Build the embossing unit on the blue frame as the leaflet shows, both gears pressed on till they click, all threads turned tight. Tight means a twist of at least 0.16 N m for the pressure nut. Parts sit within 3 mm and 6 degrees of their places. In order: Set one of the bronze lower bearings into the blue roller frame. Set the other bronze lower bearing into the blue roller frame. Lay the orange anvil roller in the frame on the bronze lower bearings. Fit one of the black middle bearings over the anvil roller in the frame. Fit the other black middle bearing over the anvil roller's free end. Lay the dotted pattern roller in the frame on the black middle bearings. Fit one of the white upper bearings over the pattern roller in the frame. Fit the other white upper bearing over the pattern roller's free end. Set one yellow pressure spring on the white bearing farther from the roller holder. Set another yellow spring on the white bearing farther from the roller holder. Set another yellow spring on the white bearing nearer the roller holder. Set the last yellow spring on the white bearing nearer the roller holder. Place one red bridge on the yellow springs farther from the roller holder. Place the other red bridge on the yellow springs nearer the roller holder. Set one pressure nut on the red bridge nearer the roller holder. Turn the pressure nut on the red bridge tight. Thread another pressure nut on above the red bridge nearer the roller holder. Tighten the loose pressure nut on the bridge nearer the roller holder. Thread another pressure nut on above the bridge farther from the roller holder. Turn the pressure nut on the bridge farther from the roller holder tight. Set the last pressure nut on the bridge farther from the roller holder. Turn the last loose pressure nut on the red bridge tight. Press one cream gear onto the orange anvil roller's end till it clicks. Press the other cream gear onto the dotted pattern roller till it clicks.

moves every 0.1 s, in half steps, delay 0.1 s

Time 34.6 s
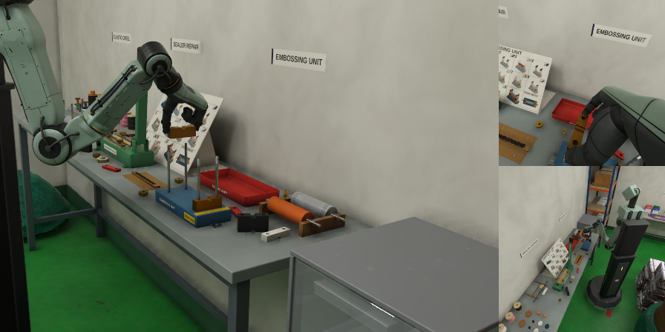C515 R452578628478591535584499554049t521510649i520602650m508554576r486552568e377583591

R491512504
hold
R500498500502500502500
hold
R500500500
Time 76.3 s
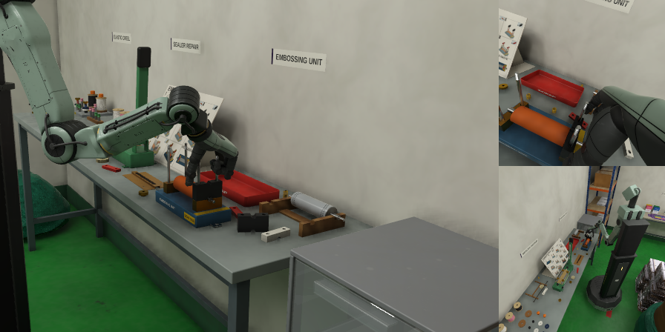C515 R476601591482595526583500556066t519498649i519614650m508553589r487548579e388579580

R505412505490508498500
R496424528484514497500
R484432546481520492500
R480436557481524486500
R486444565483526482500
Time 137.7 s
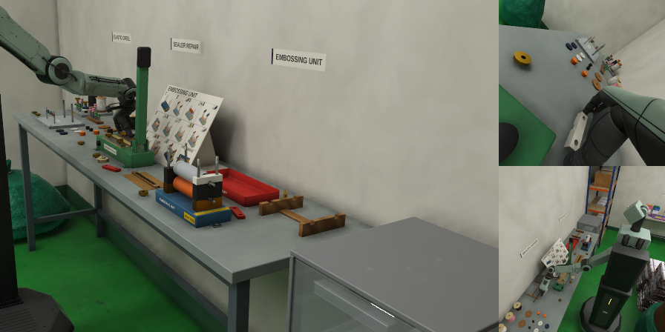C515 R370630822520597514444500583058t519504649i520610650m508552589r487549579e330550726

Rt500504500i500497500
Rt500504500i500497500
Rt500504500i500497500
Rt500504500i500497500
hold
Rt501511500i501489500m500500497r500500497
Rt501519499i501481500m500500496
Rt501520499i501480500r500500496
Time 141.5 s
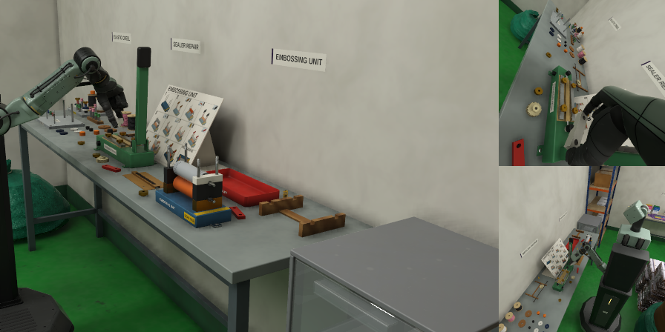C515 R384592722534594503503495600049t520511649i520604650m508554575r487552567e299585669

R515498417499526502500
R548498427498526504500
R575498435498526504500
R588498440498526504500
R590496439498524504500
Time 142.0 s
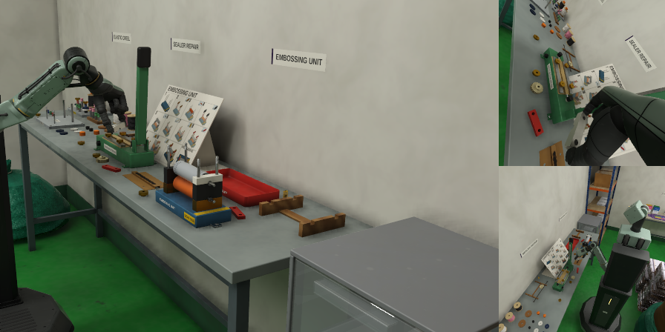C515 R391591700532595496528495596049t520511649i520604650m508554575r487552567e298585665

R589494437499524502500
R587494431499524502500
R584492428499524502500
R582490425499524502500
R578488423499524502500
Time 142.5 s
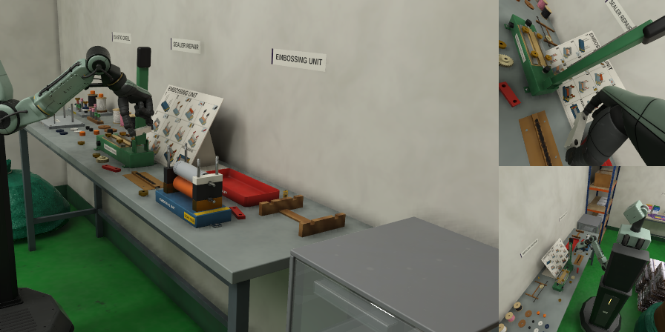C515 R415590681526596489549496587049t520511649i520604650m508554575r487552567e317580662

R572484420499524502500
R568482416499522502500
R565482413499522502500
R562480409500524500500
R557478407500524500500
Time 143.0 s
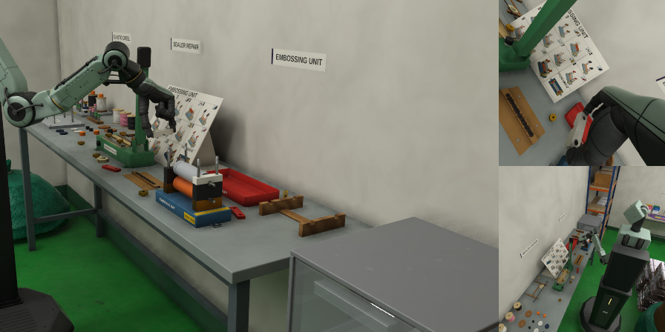C515 R435586659520597484567498574049t520511649i520604650m508554575r487552567e333572655

R550476406499522502500
R543480412499520502500
R536486420500518500500
R523500442500512500500
R513512471498506499500
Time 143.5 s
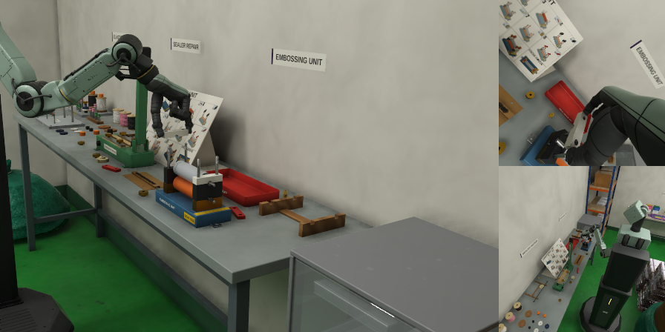C515 R448581634514597481581499559049t520511649i520604650m508554575r487552567e344563645

R505512489498504499500
hold
hold
hold
hold
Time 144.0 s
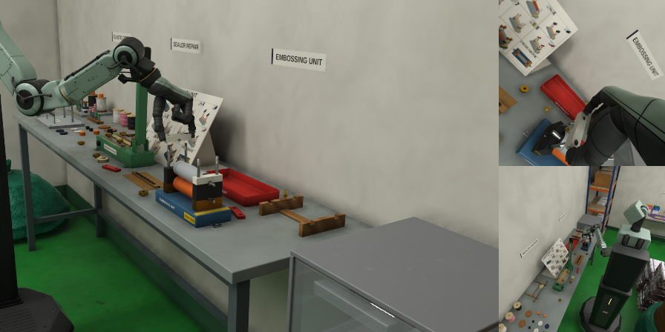C515 R449583630514597480583500556049t520511649i520604650m508554575r487552567e345562644

R500502500
R500506500
R498510499
R498510499
R500510500
R500510500
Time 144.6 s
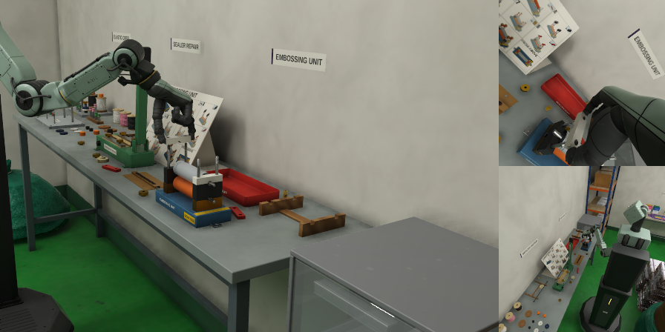C515 R449585630514597480583500556049t520511649i520604650m508554575r487552567e344563644

R500512500
R500512500
R498510499
R498510499
R500510500
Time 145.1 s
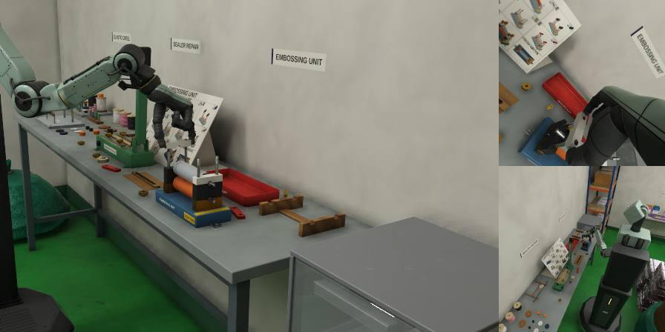C515 R449588630514597480583500556049t520511649i520604650m508554575r487552567e343563644

R500510500
R500510500
R500510500
R500510500
R500508500
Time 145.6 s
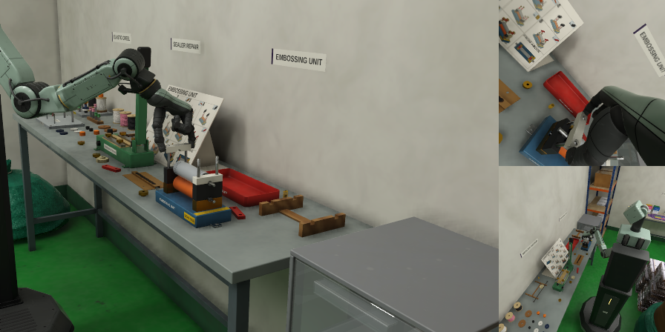C515 R449591630514597480583500556049t520511649i520604650m508554575r487552567e343564644

hold
hold
R500500500502502501500
R501500498508502506500
R502502496515500511500
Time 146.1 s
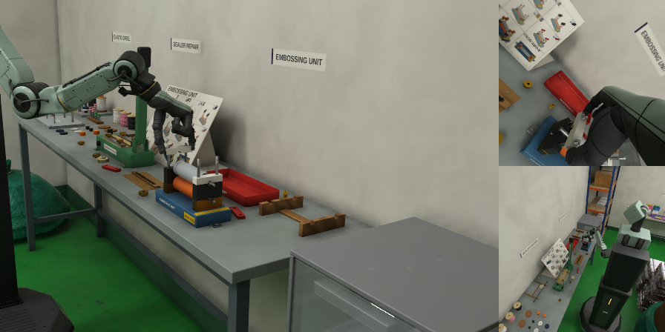C515 R449592630513597481583500556049t520511649i520604650m508554575r487552567e342564644

R504504495522500514500
R504504495526500516500
R502504495527500518500
R502506495527500518500
R502510495526500516500
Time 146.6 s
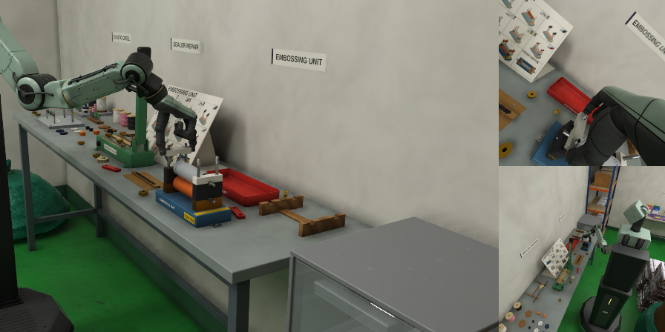C515 R450593629500600501583500556049t519511649i519604650m508554575r487552567e350556638

R502518496522500514500
R499530497513500510500
R499538497507500505500
R500530500
R499518502t502516499i501484500
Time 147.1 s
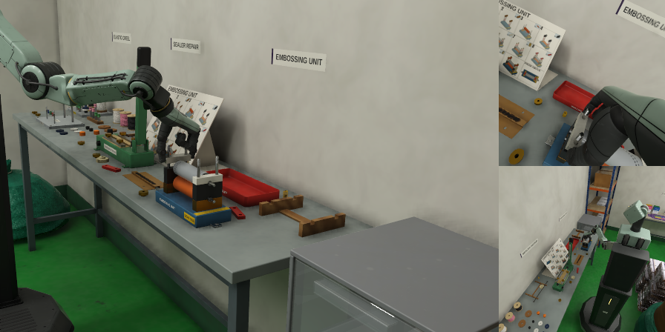C515 R450599629488598518583500556049t519512649i520605650m508554575r487552567e356548632

R499510502t500505500i500495500
Rt500499500i500501500
hold
Rt500499500
Rt500499500i501500500
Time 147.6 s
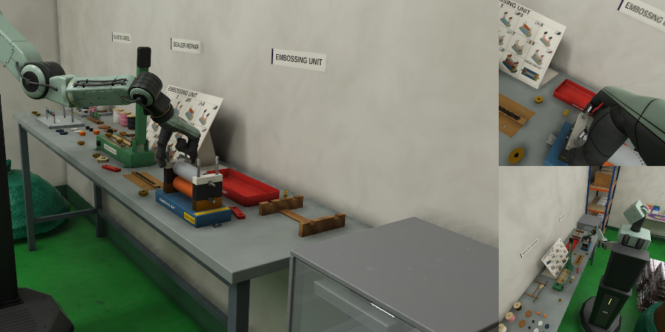C515 R450602629488598518583500556051t519510649i519607650m508554575r487552567e355548632

Rt500497500i500502500
Rt500491500i500507500m500499504r500499503
Rt501489500i500510500m500498508r500499506
Rt501492500i500506500m500499510r500499506
Ri500501500m500499508r500499507
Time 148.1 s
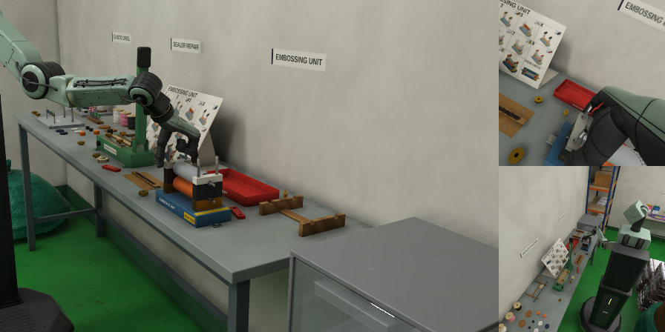C515 R450602629488598518583500556062t519502649i519614650m508553579r487551570e355548632

Ri500497500m500500506r500499506
Rr500498505
hold
Rm500500501
R501494498
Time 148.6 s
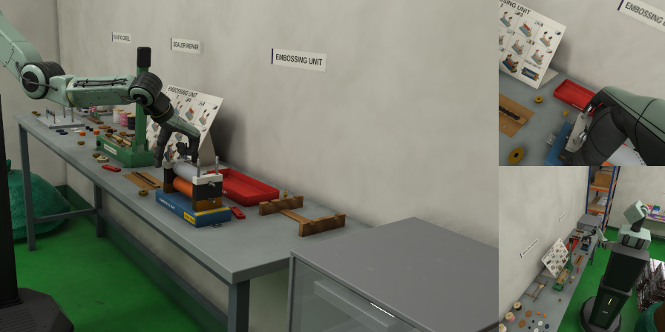C515 R450602629488598518583500556066t520498649i520614650m508552589r487548579e355548632

R503464493
R507432488
R508420486
R508426486
R506454492
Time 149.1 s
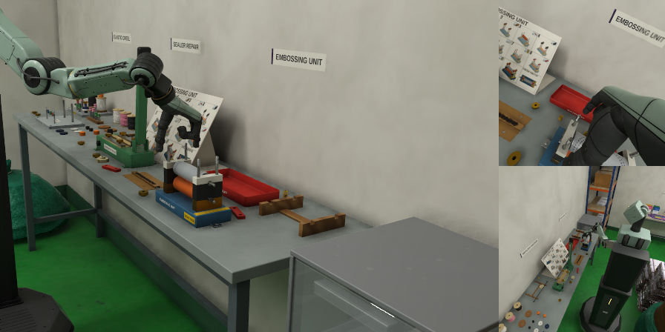C515 R451588626489598517583500556065t520498649i520614650m508552589r487548579e357544630

hold
R500500500
hold
hold
Rt500499500i501502500m500500505
Rt500496500i505506500m499503524
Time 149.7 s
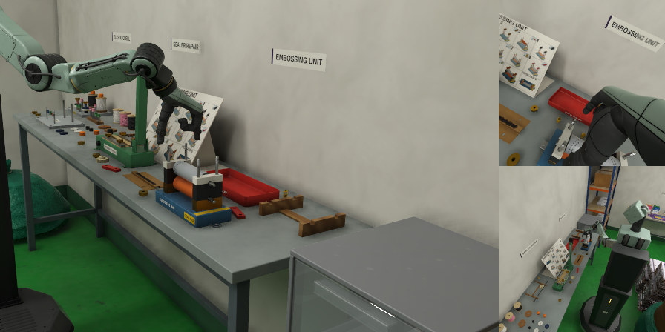C515 R452584626488598518583500556065t520498649i520614650m508552589r487548579e359542629

Rt500492499i507509499m498527549
Rt500490499i508508500m500564553
Ri507506499m501562534
Rm502542511
Rm501520500
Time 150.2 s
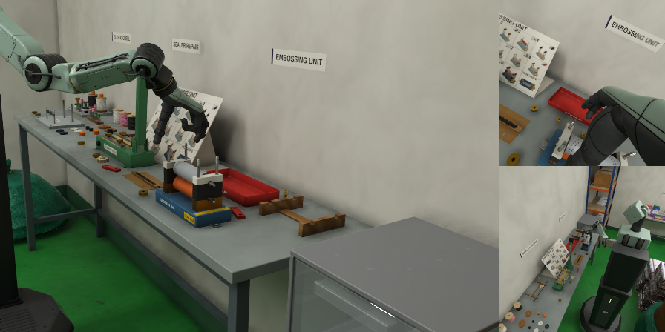C515 R452584626488598518583500556112t519487647i530624650m507612650r487548579e359542629

hold
hold
hold
hold
R508492521496508505500t500506501i500499500m500499500
R517484545493516510500t500510501i500495500m500495500
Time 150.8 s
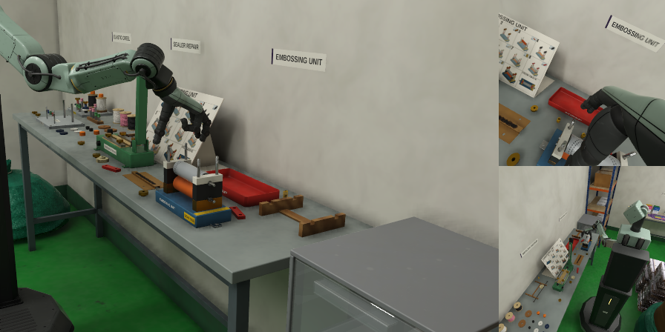C515 R452584626488598518583500556115t519487647i531623650m508625650r487548579e359542629

R525478566493522512500t500512501i500493500m500492500
R529478574490528513500t500511500i500494499m500490500
R525490568491532511500t500511500m500489500
R520506555490534507500t500511500i500495499m500489500
R516532538489534504500t500511500i500493499m500489500
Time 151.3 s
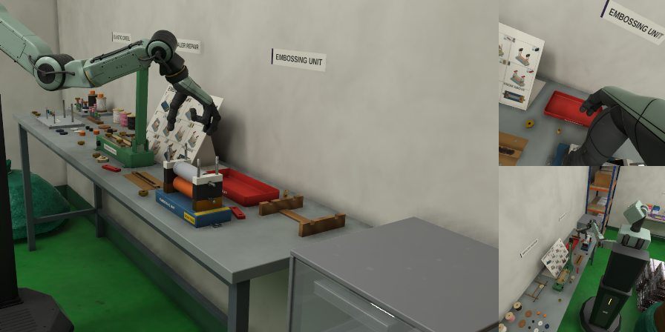C515 R458580642481597514593513535091t520503649i530612651m508614650r487548579e362543641

R511552525490534502500t500511500i500490500m500489500
R507562518491534500500t500511500i500490500m500489500
R506564516490534498500t500510500i500489500m500489500
R504562515489534495500t500508500i500489500m500489500
R502560514488532493500t500508500i500489500m500489500
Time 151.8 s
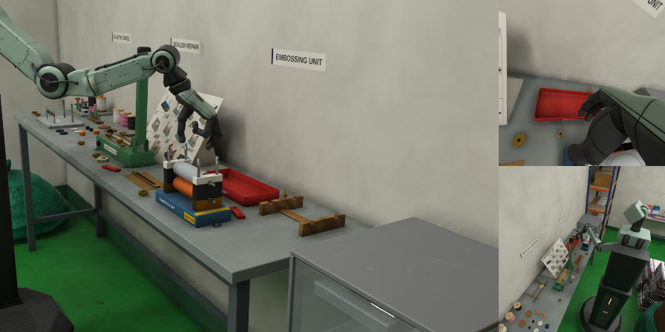C515 R461593649483598511598517501059t520520649i530598650m508596650r487548579e358551651

R500560515487532490500t500508500i500489500m500489500
R498560514486532487500t500508500i500489500m500495500
R499558513488530484500t500502500i500494500m500495500
R499556513488526482500t500503500i500495500m500496500
R497548512490522483500t500501499i500498499m500498499
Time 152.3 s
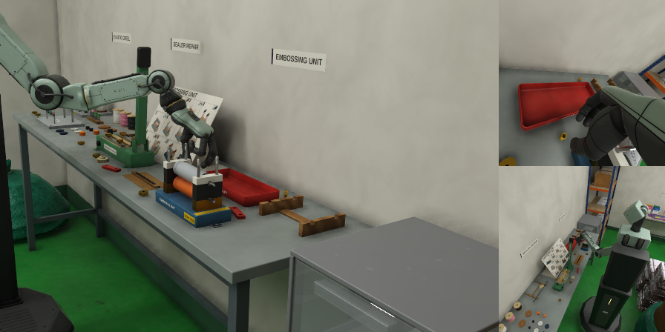C515 R462610653495600503595506469033t520531649i530582650m508583650r487548579e349561660

R495538511491516485500t500509498i500495499m500496498r500501498
R498520505495508491500t500501500i500499500m501499500r500500501
R499508502t500504500i500498500m500498500r499500500
Rt501509498i500495499m500495499r500500497
R500500500t500498500i500501500m500500501r500500501
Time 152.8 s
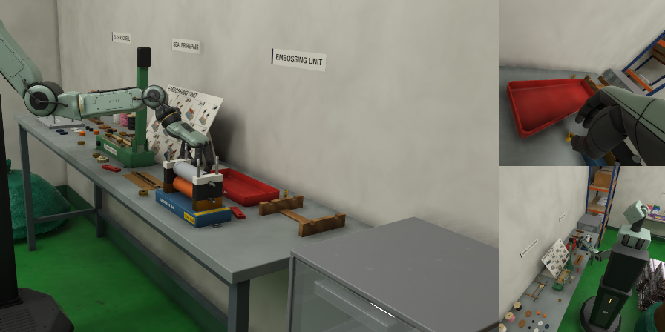C515 R462618655506600498590494457025t520535648i530578650m508579649r487548579e343566664

Rm500502501
Rt499493502
hold
hold
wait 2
R501516498
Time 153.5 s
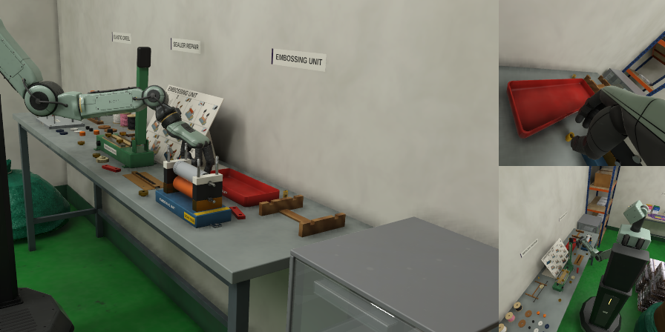C515 R462618655506600498590494457027t519533649i530579650m508580650r487548580e344566664

R501532498
R501538498
R503536499
R501530498
R501524498
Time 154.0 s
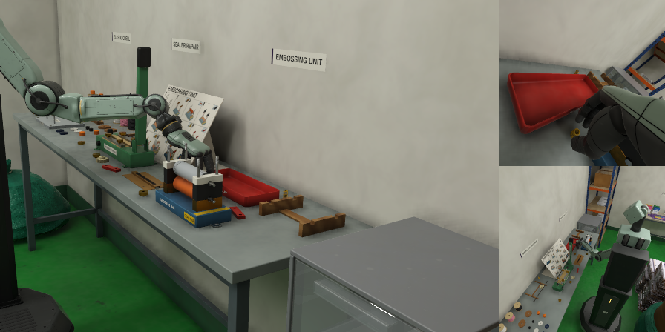C515 R463626654506600498590494457027t519533649i530579650m508580650r487548580e344565664

R500516500
hold
hold
Rt500504500i500499500m500498500
Rt500507500i500496500m500495500
Rm500495500
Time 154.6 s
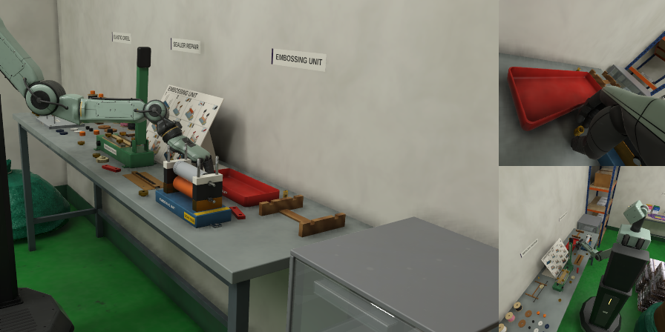C515 R463629654506600498590494457027t519533649i530579650m508579650r487548580e345565664

Rt500506500i500496500m500495500
Rt500505500i500496500m500495500
Rt500505500i500496500m500495500
Rt500505500i500496500m500495500
Rt500505500i500496500m500495500
